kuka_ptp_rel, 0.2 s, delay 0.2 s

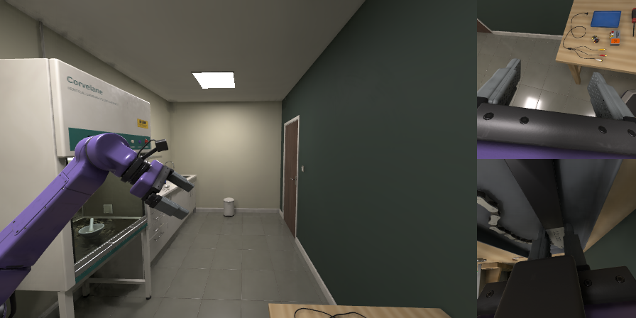R joints 115 36 -29 68 -12 -64 -41, 329 -706 22, -50 -33 -80, 56 -83 0, 22. L joints 151 76 85 92 84 110 -72, 442 364 564, 64 -46 -61, -75 -52 -40, 94. Torso joints 771. Base. Camera 132 41 704, 89 46 -7, 46 -89 0

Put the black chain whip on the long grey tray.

R: PTP_REL {A1 -0.15, A2 0.02, A3 0.08, A4 -0.12, A5 0.02, A6 -0.01, A7 0.02}
R: GRIP(34.2)
